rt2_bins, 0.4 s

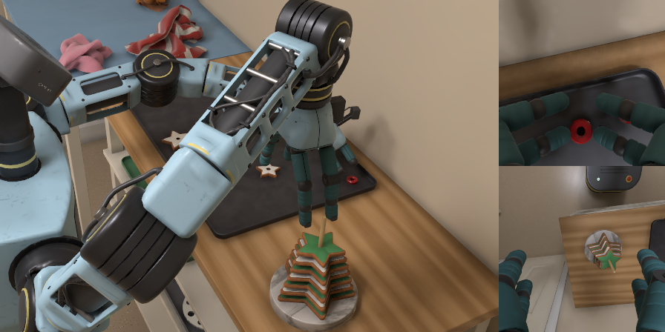R 399 -258 370, 0 0 -100, 0 100 0, 112, tips 19 -66 131, 19 66 131, -19 66 131, -19 -66 131. L 747 156 18, 55 -8 -83, -14 -99 0, 22, tips 19 19 109, 19 -19 109, -19 -19 109, -19 19 109. Base. Camera 73 -852 912, 31 73 -61, 93 -37 4

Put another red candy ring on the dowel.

0 128 128 128 128 128 128 0 128 128 128 128 128 128 128 128 128 128 128 128 128 128 127 128 128 128 206 128 128 128 128 128 128 128 128 128 128 128 128 128 128 128
